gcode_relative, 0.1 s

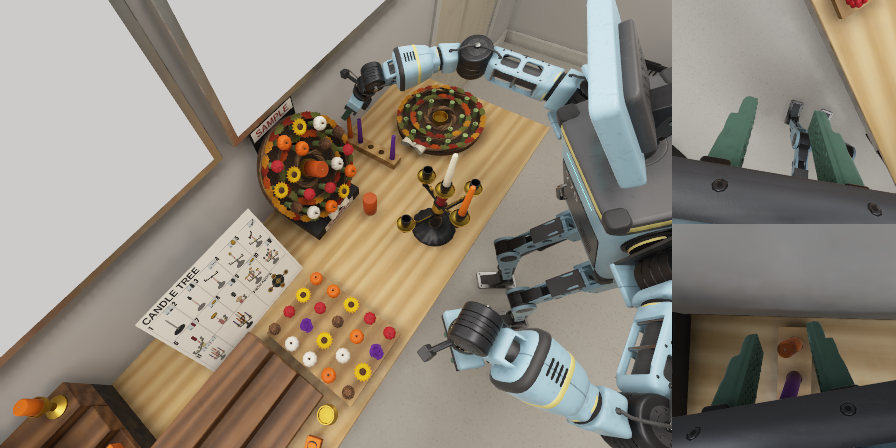R 728 -494 162, 45 -21 -87, -44 -90 -1, 38. L 519 361 270, 0 0 -100, 10 -99 0, 44. Base. Camera 698 472 1113, 8 -46 -88, -99 3 -11

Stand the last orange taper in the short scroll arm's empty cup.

T1 G91 G1 X-0.3 Y-0.2 Z-8.9
